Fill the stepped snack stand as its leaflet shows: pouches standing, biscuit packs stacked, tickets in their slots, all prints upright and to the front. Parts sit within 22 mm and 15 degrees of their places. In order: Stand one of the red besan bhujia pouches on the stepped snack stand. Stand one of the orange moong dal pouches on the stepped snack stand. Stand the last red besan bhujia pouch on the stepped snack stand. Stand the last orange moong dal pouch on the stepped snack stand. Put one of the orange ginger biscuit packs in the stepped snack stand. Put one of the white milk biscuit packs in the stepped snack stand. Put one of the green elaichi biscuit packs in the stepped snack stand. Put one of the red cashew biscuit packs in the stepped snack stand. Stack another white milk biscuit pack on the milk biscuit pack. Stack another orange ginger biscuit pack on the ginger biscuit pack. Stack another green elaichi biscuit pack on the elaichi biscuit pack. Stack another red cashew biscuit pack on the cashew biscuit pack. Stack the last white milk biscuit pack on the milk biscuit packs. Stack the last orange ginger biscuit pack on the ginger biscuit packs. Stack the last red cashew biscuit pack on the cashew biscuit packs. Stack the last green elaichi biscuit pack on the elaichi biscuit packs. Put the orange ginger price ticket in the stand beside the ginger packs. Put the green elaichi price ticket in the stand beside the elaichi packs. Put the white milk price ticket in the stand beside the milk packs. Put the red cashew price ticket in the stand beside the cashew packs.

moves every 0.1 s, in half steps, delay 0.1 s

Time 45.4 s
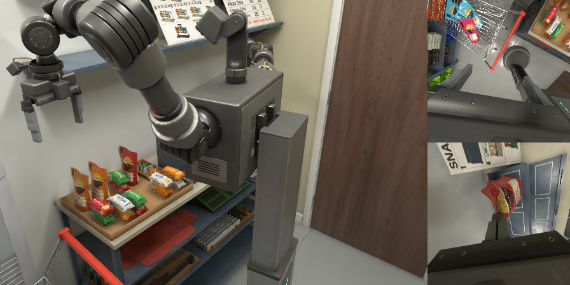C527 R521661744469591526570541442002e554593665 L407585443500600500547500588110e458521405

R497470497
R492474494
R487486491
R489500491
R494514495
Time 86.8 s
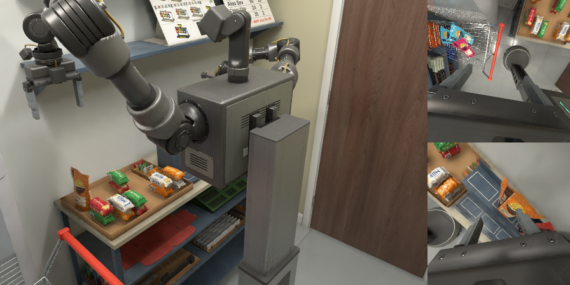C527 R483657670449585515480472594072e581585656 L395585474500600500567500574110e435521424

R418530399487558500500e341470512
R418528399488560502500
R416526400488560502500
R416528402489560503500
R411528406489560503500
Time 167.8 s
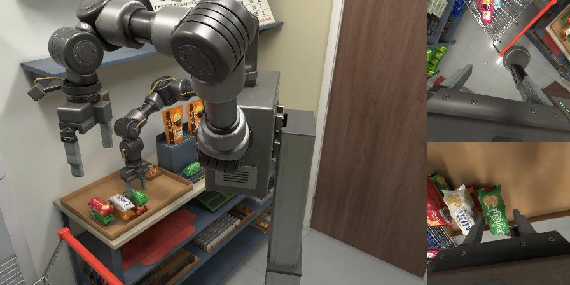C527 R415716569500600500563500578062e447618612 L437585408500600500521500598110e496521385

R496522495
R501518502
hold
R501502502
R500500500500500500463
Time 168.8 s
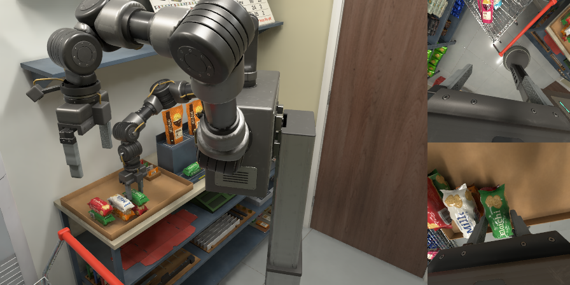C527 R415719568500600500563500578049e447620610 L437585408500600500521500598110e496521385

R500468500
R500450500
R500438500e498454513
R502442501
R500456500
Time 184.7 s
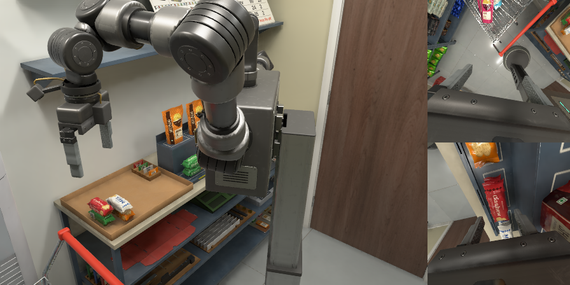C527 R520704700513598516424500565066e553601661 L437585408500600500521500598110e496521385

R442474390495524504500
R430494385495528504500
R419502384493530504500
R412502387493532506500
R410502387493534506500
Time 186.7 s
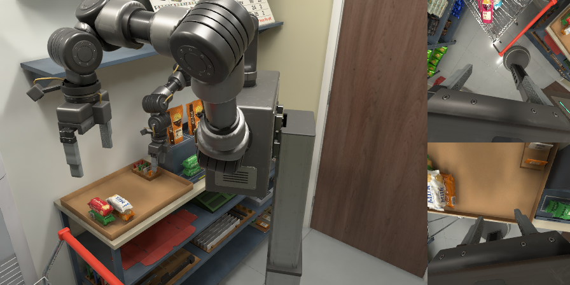C527 R434698591489599504535500594066e465605638 L437585408500600500521500598110e496521386

R407498405504530507500e409482379
R405498407504528507500e424492379
R411500412504524505500e440506384
R423500423504520505500e458508400
R445502441503514503500e470508421 Le501500502
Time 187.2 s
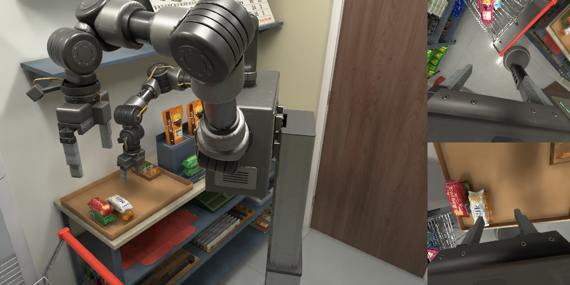C527 R409698566485598511558500581066e443603608 L437585408500600500521500598110e496521385

R464500463501508504500
R483500484
R493498498
R498500501
R500500500
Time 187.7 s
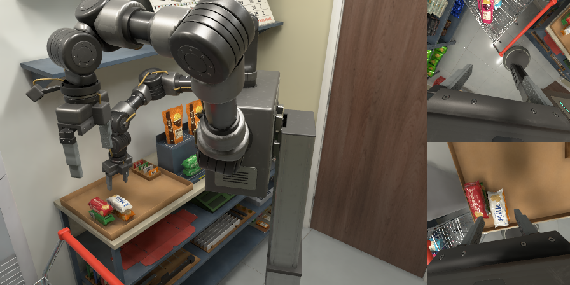C527 R400698557484598513564500577066e438604595 L437585408500600500521500598110e497521386

hold
hold
hold
hold
hold
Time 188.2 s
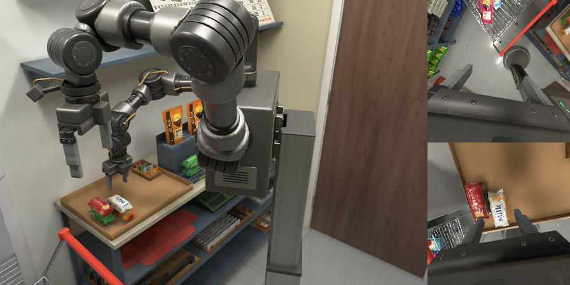C527 R400698557484598513564500577066e438604595 L437585408500600500521500598110e497521386

hold
R500522500500504500496
R498542501500506500500
R498554501
R500552500
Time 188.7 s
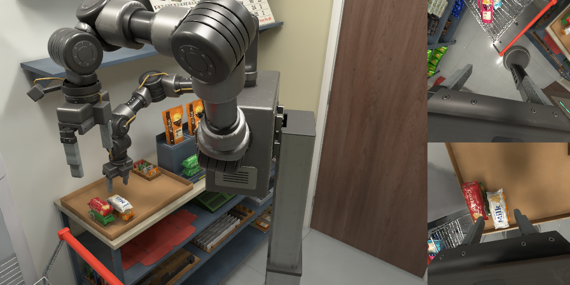C527 R400703557484598514565500576062e438607594 L437585408500600500521500598110e497521386

R502550499
R501542502
R500530500
R501516502
R509508508
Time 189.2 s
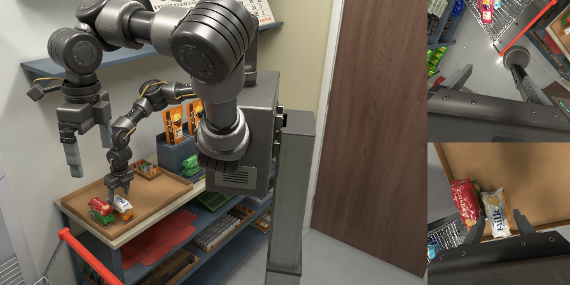C527 R400714557484598514566500575062e439615592 L437585408500600500521500598110e497521386

R513502515
R510500514
R504498505
R494498493
R490500486
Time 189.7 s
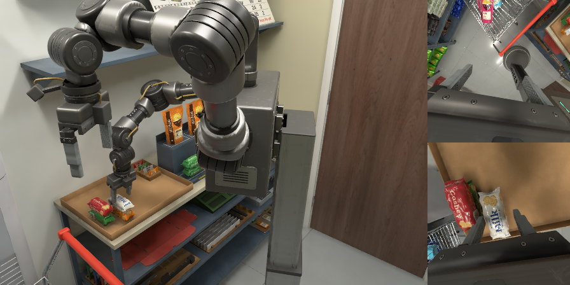C527 R402715560484598514566500575062e440616595 L437585408500600500521500598110e497521386

R490508488
R496514495
R500512500
hold
hold
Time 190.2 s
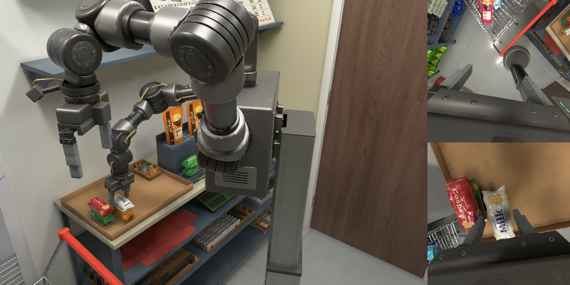C527 R400717557484598514566500575062e439618592 L437585408500600500521500598110e497521386

R500500500500500500463
hold
hold
hold
R501496502
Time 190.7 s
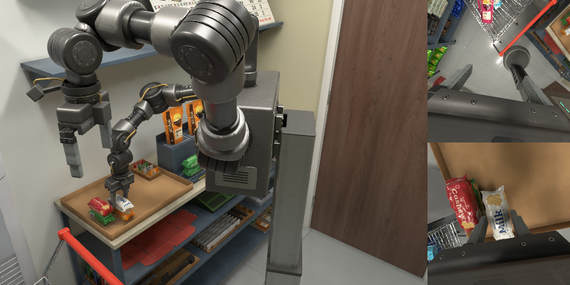C527 R400717557484598514566500575050e439618592 L437585408500600500521500598110e497521386

R501484502
R500468500
R500450500
R500438500e495454510
R502442499e497458509
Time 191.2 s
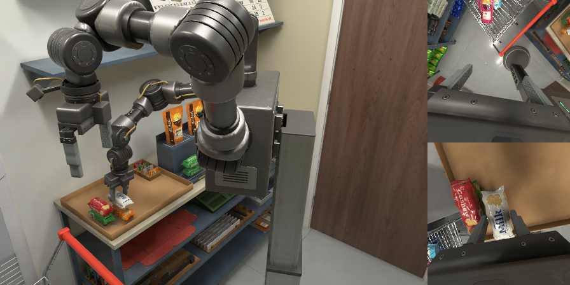C527 R400711558484598514566500575050e439614593 L437585408500600500521500598110e497521386

R502458499e497468503
R500478500
hold
R500498500
hold
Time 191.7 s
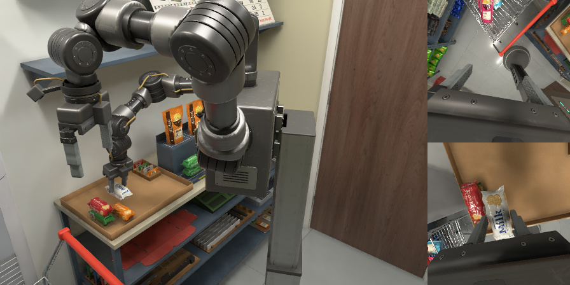C527 R400702558484598514566500575050e438607594 L437585408500600500521500598110e497521386

hold
R515498514500502500500
R533498534500506500500
R555496557500512500500e518482559
R573496576500516500500e526474574
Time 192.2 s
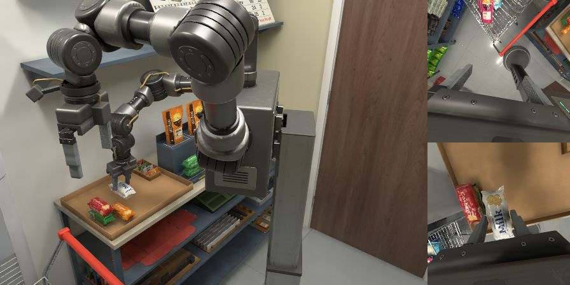C527 R404702562484598514568500573050e440607598 L437585408500600500521500598110e497521386

R587494589499518498500e539482589
R593494595499522498500e548488596 Le499498498
R595496595500524500500e555494592
R596496597500526500500e563496592
R593492595499526498500e570494588
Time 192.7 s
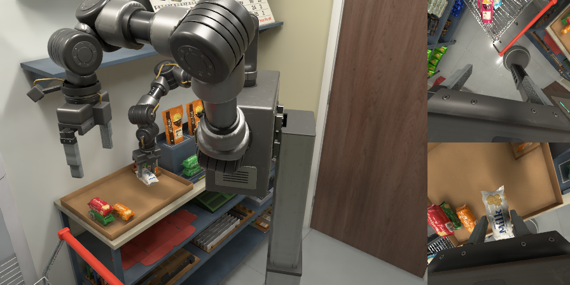C527 R427701585487598517580501560050e450602621 L437585408500600500521500598110e496521385

R594496597501528498500e574494588
R594494597502528499500e584494585
R591494596500530500500e596494584
R590494598499530498500e608492580
R588498599499530498500e617492576
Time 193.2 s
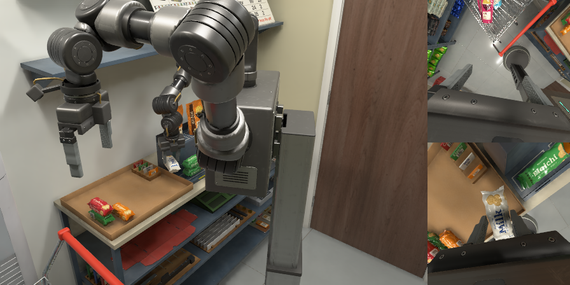C527 R451699611492598519593501537050e472601644 L437585408500600500521500598110e497521386

R589498601500532500500
R587498601500532500500
R587498601502532499500
R587496603502534499500
R585496602502532499500
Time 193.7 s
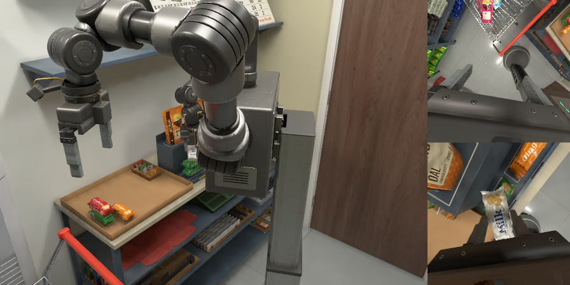C527 R474699637498598520600500509050e507600661 L437585408500600500521500598110e497521386

R585498602500532500500
R586498599500532500500
R587498601502532499500
R585498602502530499500
R587498601502530499500
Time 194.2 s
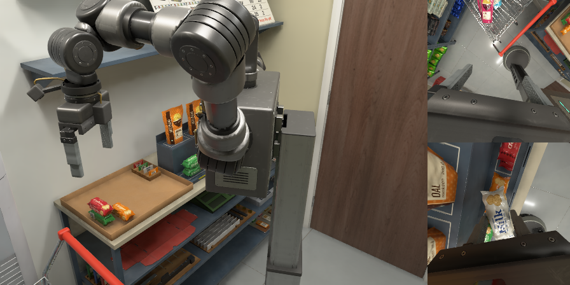C527 R497698664504598520598500480050e543602663 L437585408500600500521500598110e497521386

R587498601500530500500
R587498601500530500500
R584496600502528499500
R585496604502526499500e535506485
R583498603502524499500
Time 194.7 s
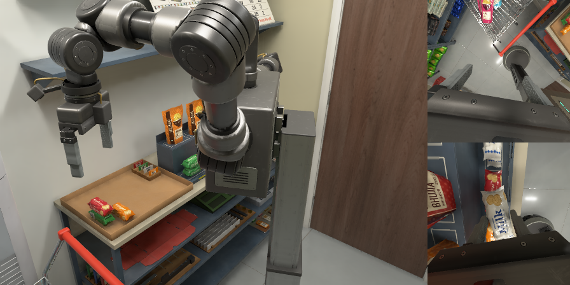C527 R520698691509598518589500455050e562602658 L437585408500600500521500598110e497521386

R580498601502522499500
R577498604502522499500
R570498607502520499500
R552502597502514499500
R535506581502508499500
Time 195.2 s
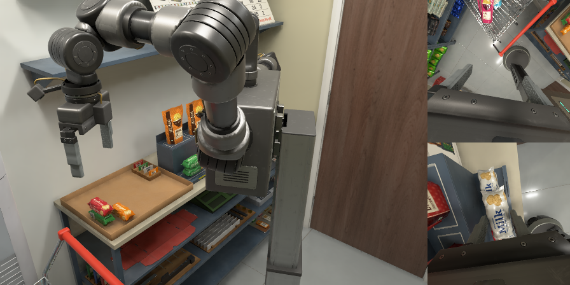C527 R540698718512598515579500438050e559602659 L437585408500600500521500598110e496521385

R520514559
R510520539
R502526522501500498500
R500528515
R500520506
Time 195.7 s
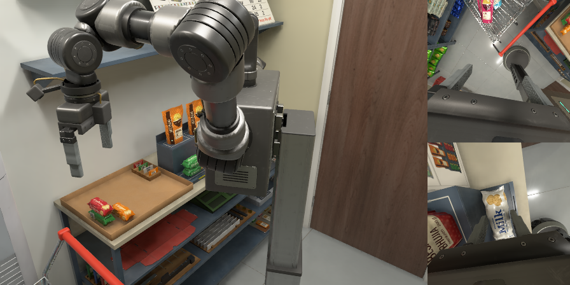C527 R544703730513598515577500436050e542604663 L437585408500600500521500598110e496521385

hold
hold
hold
R500502500500500500517
hold
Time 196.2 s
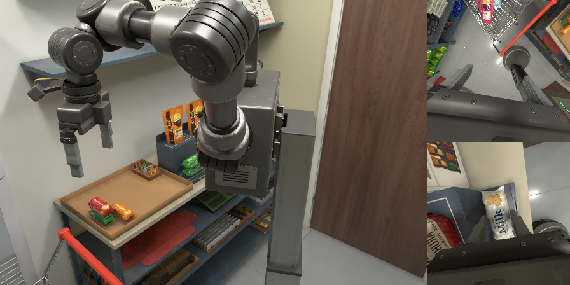C527 R545705730513598516577500436050e540605663 L437585408500600500521500598110e496521385

hold
hold
R499490498
R498472494
R493460477501498502500
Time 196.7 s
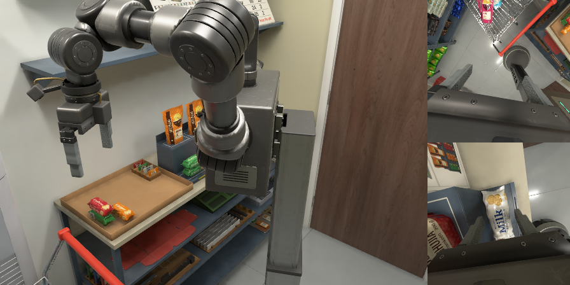C527 R544704730514598516577500436067e540605663 L437585408500600500521500598110e496521385

R486460454498494501500e578476487
R471470425498488501500
R455482405498482501500
R434496392499480502497
R421504388496478501500
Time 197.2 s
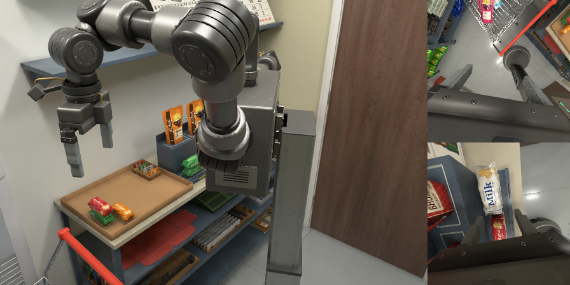C527 R537696714511598517583500444067e559600659 L437585408500600500521500598110e496521385

R415508390494476502500
R412510393494474502500
R412512393494474502500e479506506
R412512393494472502500e464508513
R411510391494472502500e453504516
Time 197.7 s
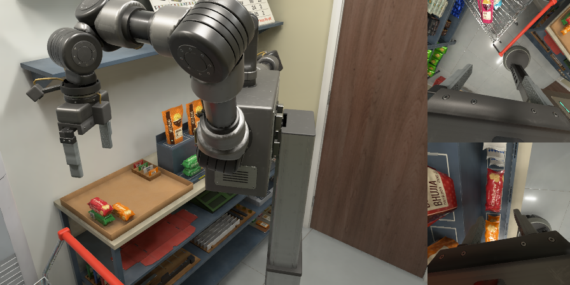C527 R515698686506599516593500464064e562600658 L437585408500600500521500598110e496521385

R413510392494472502500e436504517
R412510393494470502500
R411510391494468500500
R413510390494468500500
R413508392494468500500
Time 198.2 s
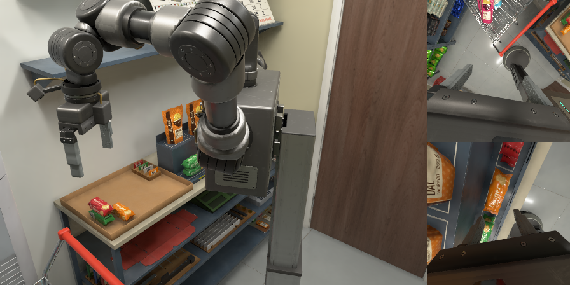C527 R492700658501599513600500491064e544601663 L437585408500600500521500598110e496521385

R414508394496468499500
R412508393496468499500e369510495
R415510396496468499500e368508485
R415508396494468500500e369508473
R415508396494468500500e368514458
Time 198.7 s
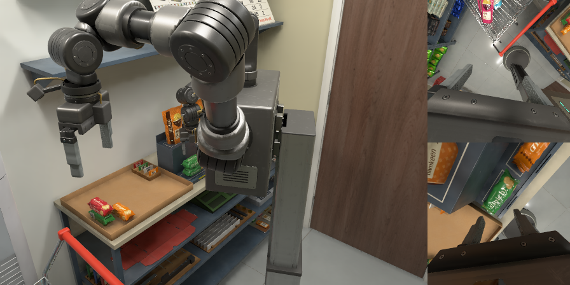C527 R467703628498600509597500523064e505604660 L437585408500600500521500598110e496521385

R412508395496468499500e367516448
R411508397496470499500e373512440
R408508400496470499500
R404508403496470499500
R403508406496470499500
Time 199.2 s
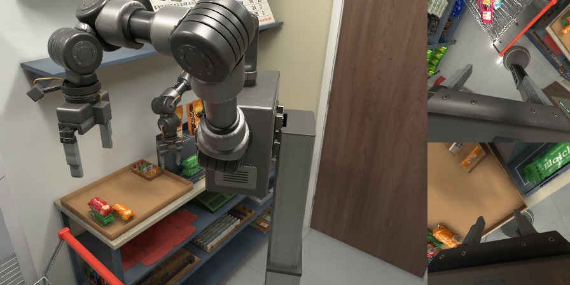C527 R446705604498600505589500546064e478607648 L437585408500600500521500598110e497521385

R400508409498472499500
R400506411498474499500
R400506409498476499500e418502401
R400508411498476499500e425500395
R403508414498478499500
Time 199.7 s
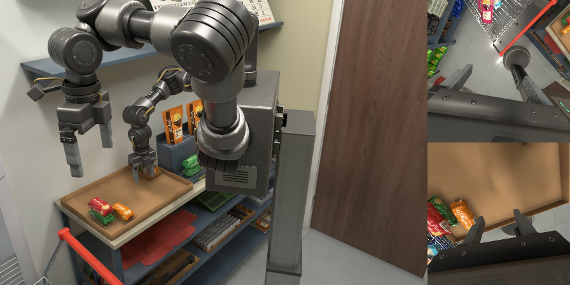C527 R417708578499600502573499568064e450609619 L437585408500600500521500598110e496521385

R406508415498480499500
R420508428498484501500
R440510447499490502500
R464510469499494502500
R481506487
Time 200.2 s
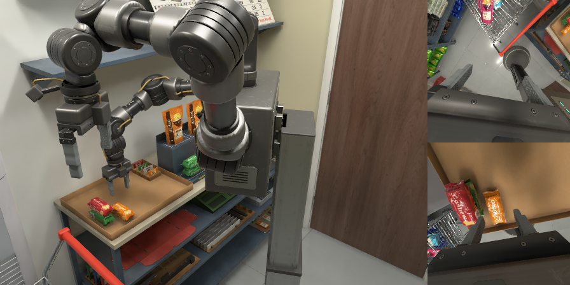C527 R399710561500600500564500577064e440612596 L437585408500600500521500598110e496521385

R493502498
R498500501500500500500
hold
R500500500
hold
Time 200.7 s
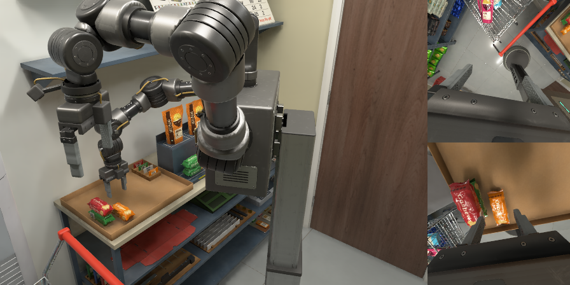C527 R398710561500600500564500577064e439612595 L437585408500600500521500598110e496521385

hold
hold
R509514495500502500500
R516530489
R518548484500504500500
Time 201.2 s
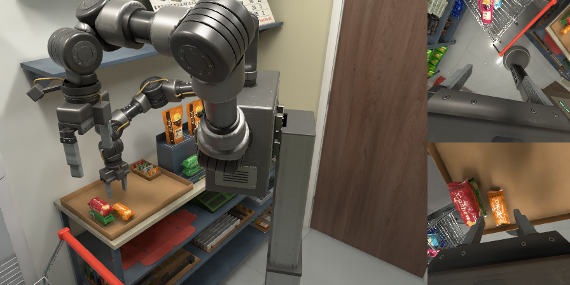C527 R399712560500600500564500576064e439613595 L437585408500600500521500598110e496521385

R513556488
R508556493
R503548497
R502540499
R502538501
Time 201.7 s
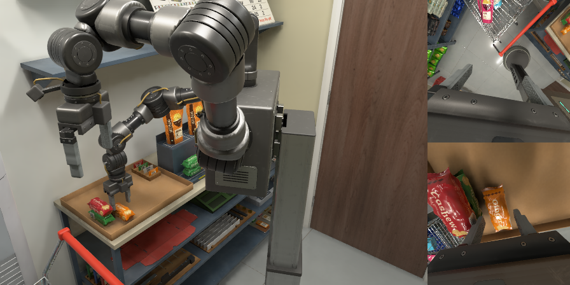C527 R401725558500600500566500575064e441622591 L437585408500600500521500598110e496521385

R498524501
hold
hold
R502498499500500500462
hold
